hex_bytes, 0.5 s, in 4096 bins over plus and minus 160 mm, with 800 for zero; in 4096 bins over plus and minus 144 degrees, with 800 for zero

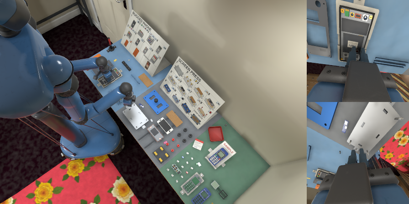R -159 1314 560, 0 100 -1, -13 -1 -99, 13. L -337 1375 790, 0 100 1, 62 0 -79, 15. Base. Camera 1407, 0 92 40, 100 0 0

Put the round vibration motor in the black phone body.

800800800800800800DDC80980C875800800800E82800800800
